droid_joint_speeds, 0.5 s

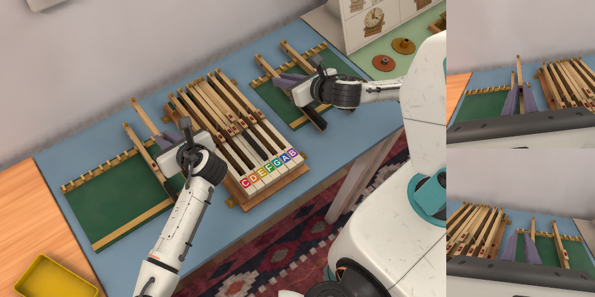R joints 54 39 -59 123 16 -91 -113, 572 -170 981, 82 -6 -58, -7 -100 0, 17. L joints 68 52 -69 118 33 -71 -117, 607 205 1001, 81 -5 -59, -7 -100 0, 13. Torso joints 354. Base. Camera 72 448 1870, 41 -33 -85, -63 -78 0

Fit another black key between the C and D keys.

[-0.25, 0.82, 0.25, 0.14, 0.32, 0.64, -0.09, 0.87, 0.05, -0.57, -0.12, -0.09, -0.23, -0.38, 0.24, 1.00, 0.000, 0.000, 0.000, 0.000]
